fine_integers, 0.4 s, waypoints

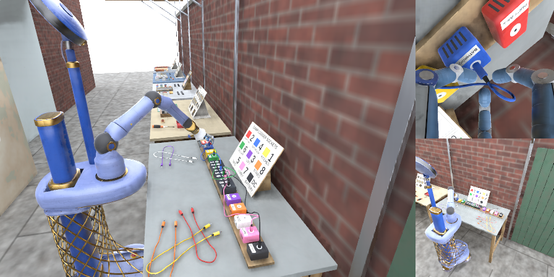R 654 397 917, 64 24 -73, 64 35 68, 25, tips 0 -21 133, 18 10 133, -18 10 133. Base. Camera 344 -1199 1618, 17 91 -38, 98 -19 -2
65423,39749,91734,13490,21843,8032,2486,0,-2061,13264,1755,1009,13269,-1772,1018,13251,0,0,0

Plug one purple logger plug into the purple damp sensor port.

64907,39586,92945,13426,21886,7995,2504,0,-2013,13271,1778,1010,13263,-1791,1026,13246,-10,-5,0
